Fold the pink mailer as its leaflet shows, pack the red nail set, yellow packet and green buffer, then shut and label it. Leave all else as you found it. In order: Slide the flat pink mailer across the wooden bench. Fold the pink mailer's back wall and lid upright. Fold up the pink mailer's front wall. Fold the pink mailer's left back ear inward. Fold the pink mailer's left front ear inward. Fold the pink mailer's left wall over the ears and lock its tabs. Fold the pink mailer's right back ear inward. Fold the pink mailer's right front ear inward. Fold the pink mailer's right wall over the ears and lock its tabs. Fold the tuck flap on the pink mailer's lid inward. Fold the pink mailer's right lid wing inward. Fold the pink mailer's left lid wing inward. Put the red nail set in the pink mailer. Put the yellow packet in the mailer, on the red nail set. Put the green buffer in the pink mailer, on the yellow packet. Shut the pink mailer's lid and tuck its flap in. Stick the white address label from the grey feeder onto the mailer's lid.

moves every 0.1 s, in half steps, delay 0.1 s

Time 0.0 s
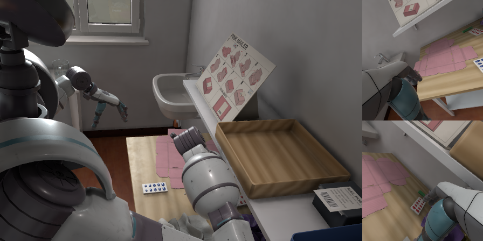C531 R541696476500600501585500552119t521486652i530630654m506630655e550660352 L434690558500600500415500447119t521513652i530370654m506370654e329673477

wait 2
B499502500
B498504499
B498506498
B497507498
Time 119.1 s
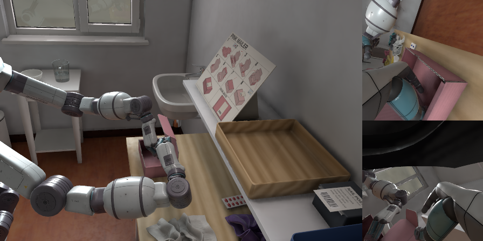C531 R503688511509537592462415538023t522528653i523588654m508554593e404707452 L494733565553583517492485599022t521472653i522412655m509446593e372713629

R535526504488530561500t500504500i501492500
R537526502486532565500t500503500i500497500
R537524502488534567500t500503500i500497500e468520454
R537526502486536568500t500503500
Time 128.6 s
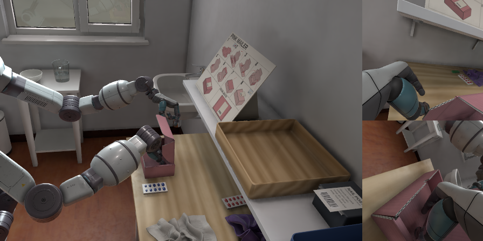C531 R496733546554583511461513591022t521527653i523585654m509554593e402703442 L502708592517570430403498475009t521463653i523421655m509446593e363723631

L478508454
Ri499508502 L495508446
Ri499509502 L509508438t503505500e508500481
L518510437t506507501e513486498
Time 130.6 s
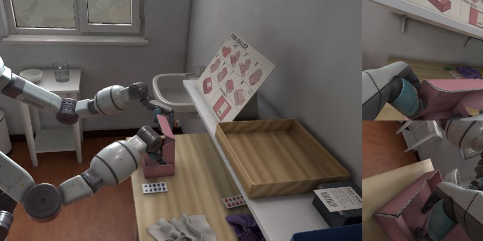C531 R496733545554584511461513591023t521527653i522587655m509554593e402703441 L499709576517570430403498475000t523453651i526432653m509446587e363724629

Lt501494498i501509497m500500496
Lt502492498i502511497m500500496
Lm500500496
Ri498514501 Lm500499497
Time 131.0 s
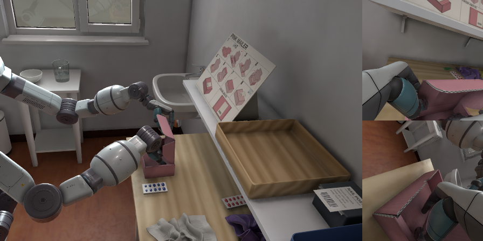C531 R496733545554584511461513591023t521527653i522587655m509554593e402703441 L499709576517570430403498475000t522454651i525432653m509446581e363724629

Lt502490498i502512496
Lm500499499
Lt502489497
Lt502486495i502516493
Ri498515501 Lt503482493i503519491
Lt503483494i503518492
Lt502490497i502511496
L504504502496500498500t500497499i500504499
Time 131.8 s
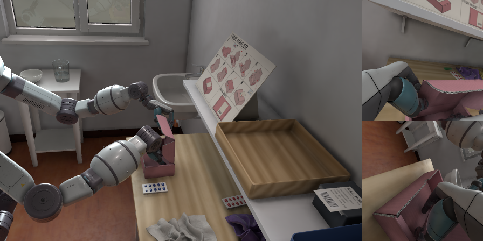C531 R496733545554583511461513591024t521527653i522588654m509554593e402703441 L499709576517570430403498475000t522453652i525433654m509445578e363724629

L502504506494500495500t500501500i499500500
L499500516i500499500
L494498529t500501500
Ri499515502 L490494547i500500499
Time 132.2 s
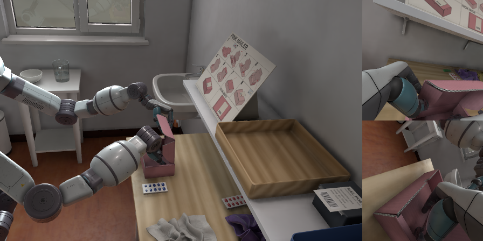C531 R496733545554583511461513591024t521527653i522589654m509554593e402703441 L498707579519567428403500475000t522456652i525429655m509445578e361725630

L487492560t501502500i500499499
L485488564t500505500i499494499m500501503
L486490558t500506501i499492501m500501505
L495496536m500503507
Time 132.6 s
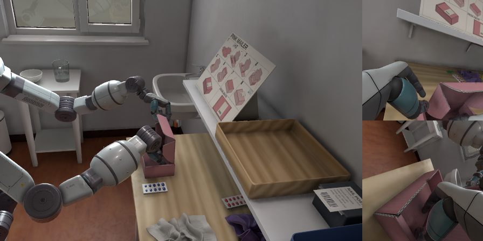C531 R496733545554583511461513591024t521527653i522588655m509554593e402703441 L493704591519567428403500475005t522460653i524425654m509445581e357724637

Lt499503500i499497501m500500508
Lt500502500
Li500499500m500500504
Lm500500503
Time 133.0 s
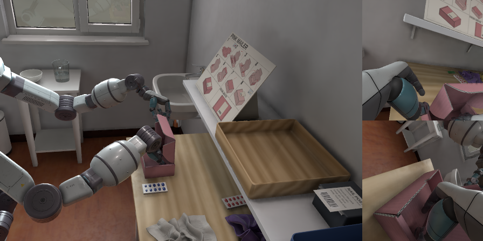C531 R496733545554583511461513591024t521527653i522588655m509554593e402703441 L493703593519567428403500475009t522463653i524421655m509447590e357724638

Lm500500503
L506508501
Lm500499502
Ri499515501 L507508502
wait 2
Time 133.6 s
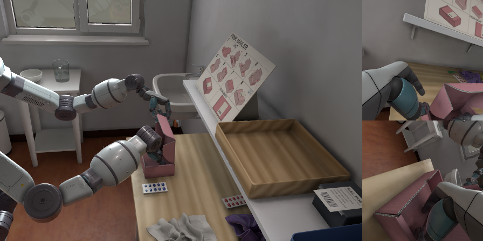C531 R496733545554583511461513591024t521527653i522588655m509554593e402703441 L493704593519567428403500475009t522463653i524421655m509445593e357724638

hold
R497508500t500497500i498519500 L480506540
R488480497494498502500t500493500i498524499 L454506579502504499500
R470444493t500490500i499524498 L438504597511512494500
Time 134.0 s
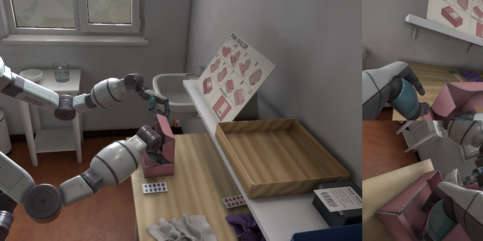C531 R495732545553584510460514591034t521525653i520604655m509554593e402702440 L489705601518568429403501476010t522463653i524421655m509445593e352725643

R454414479t500489500i500506499 L431498592522522486500
R453416458t500489500i501497500 L429494586534532479500
R464434439t500490500i501495501 L431498582542540476500
R488460414t500493500 L434500582545544474500
